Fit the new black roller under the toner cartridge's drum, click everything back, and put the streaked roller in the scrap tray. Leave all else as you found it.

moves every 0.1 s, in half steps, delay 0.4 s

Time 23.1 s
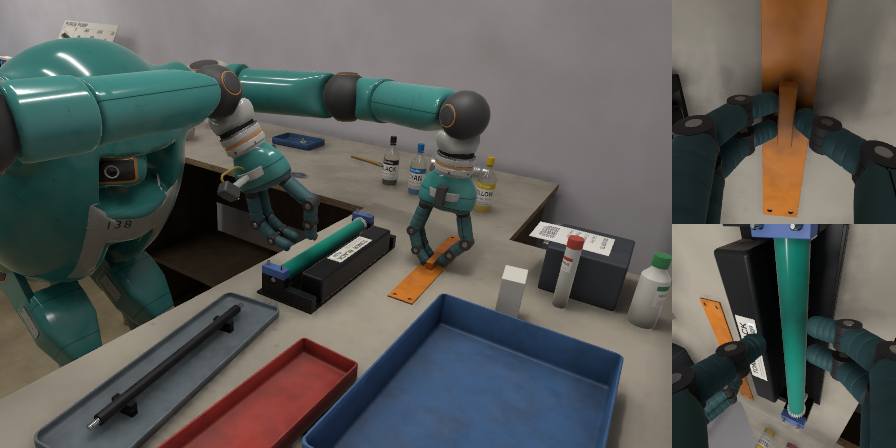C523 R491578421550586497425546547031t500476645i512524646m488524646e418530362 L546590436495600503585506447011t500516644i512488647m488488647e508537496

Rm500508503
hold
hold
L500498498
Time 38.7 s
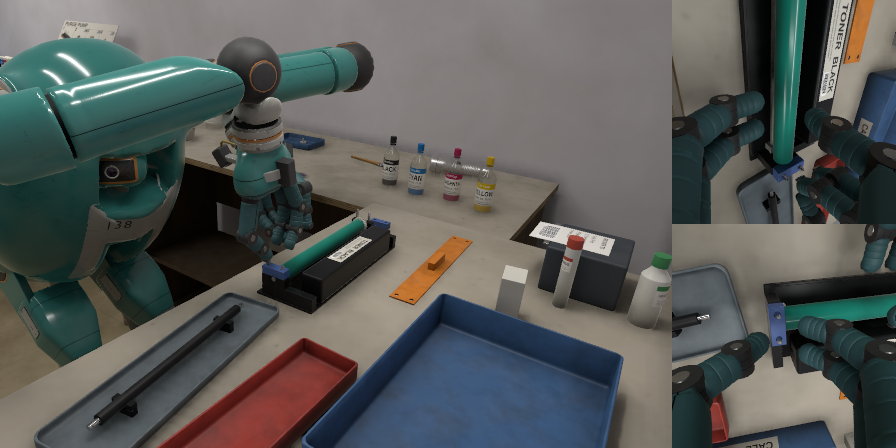C523 R484575405510598516552481584021t500481645i512518646m488518646e415535359 L488577429550580467568440457030t500524646i512478647m488477647e509524503

R500520500 L515522492500500498500
R500518500 L515520492
R500516500 L511518493
R500514500 L509516493
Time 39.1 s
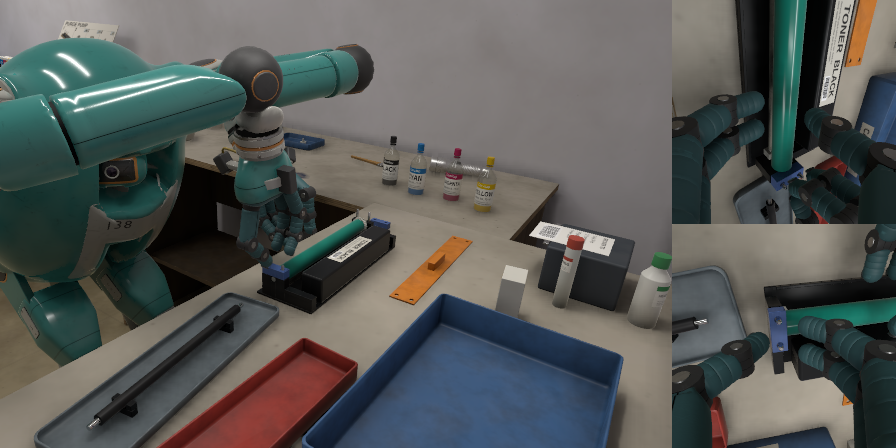C523 R484578405509598516552482584021t500481645i512518646m488518646e415537359 L490579428551580469568440457030t500524646i512478647m488477647e509525503

R500510500 L509514493
R500506500 L508512495
L506508497
R500506500 L504504498
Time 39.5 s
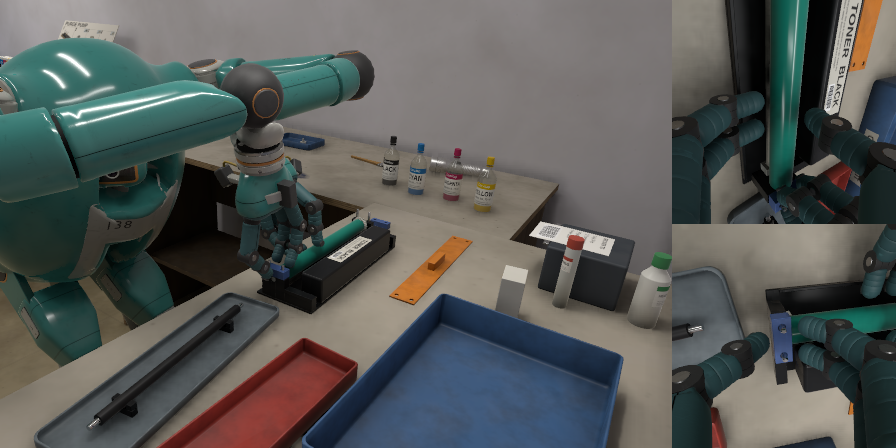C523 R484583405509598516552482584021t500481645i512518646m488518646e415539359 L493584426551580469567440457030t500524646i512478647m488477647e509529503

Ri500501501 L504502500
Rm500501501 L502502500
hold
hold
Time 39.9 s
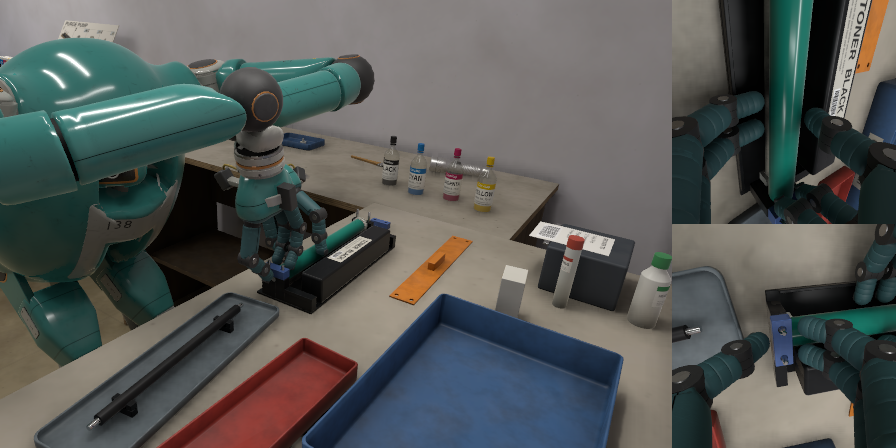C523 R484583405510598516552481584020t500481645i512518646m488518646e414539359 L494586425551580468567440457030t500524646i512478647m488477647e510530502

Rt500504500i500496500m500496500 Lt500494500i500506500m500506500
hold
Rt500504500i500496500m500495500 Lt500494500i500506500m500506500
Rt500499500i500495500m500495500 Lt500490496i500507497m500507497
Ri500495500m500495500 Lt500479490i500516493m500515493
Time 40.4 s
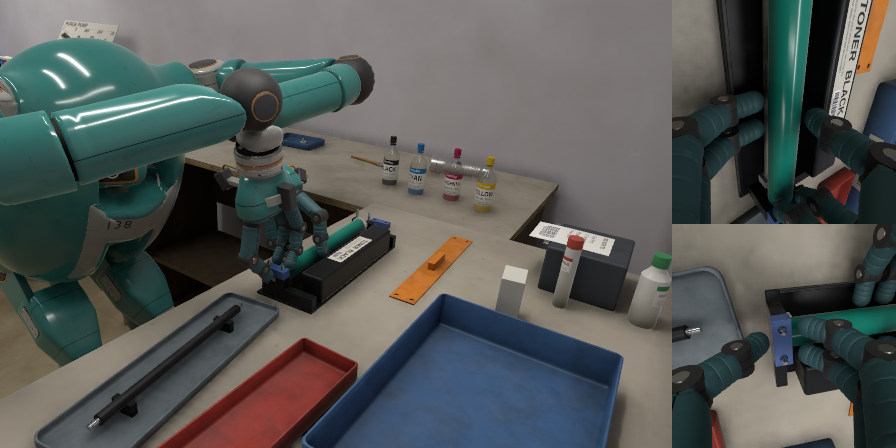C523 R484583405510598516552481583020t500481645i512518646m488518646e414539359 L495587425552580468567440457029t500524646i512478647m488478647e510530503

Ri500495500m500495500 Lt500476488i500518492m500518492
Ri500495500m500495500 Lt500480490i500516493m500516493
Ri500495500m500495500 Lt500478490i500518493m500518493
Ri500495500m500499500 Lt500477489i500519493m500519493
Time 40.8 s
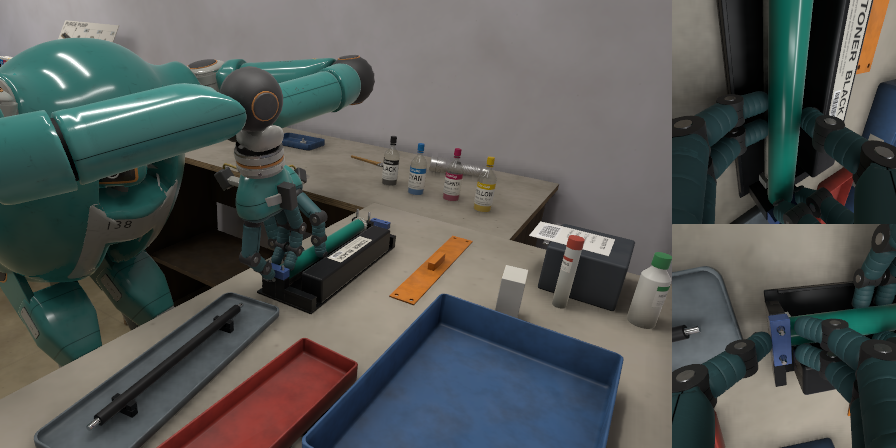C523 R484583405510598516552481583015t500483646i512515646m488515647e414539359 L495587425551580468567440457020t500519646i512482647m488482647e510530503

Ri500494500 Lt500476488i500520492m500520492
Ri500499500m500499500
Rt500516494i500488495m500487495 Lt500477489m500519492
Rt500530484i500476487m500476488 Li500519492
Rt500538475i500468481m500468481
